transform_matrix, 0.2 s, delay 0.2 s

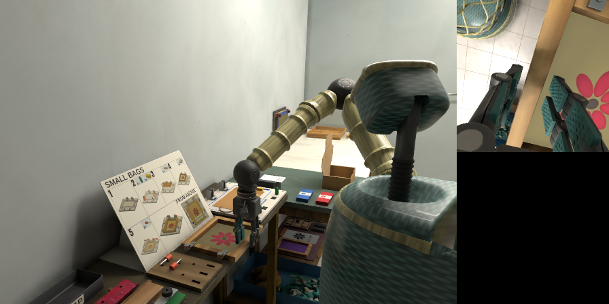R 523 -42 8, -1 -1 -100, 96 30 -1, 38. Camera -182 784 595, 67 -70 -25, -72 -69 -1
matrix: -0.295 0.955 -0.008 0.523 0.955 0.295 -0.007 -0.042 -0.005 -0.009 -1.000 0.008; gripper: 0.038

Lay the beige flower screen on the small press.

matrix: -0.287 0.958 -0.008 0.523 0.958 0.287 -0.007 -0.041 -0.004 -0.009 -1.000 0.008; gripper: 0.000
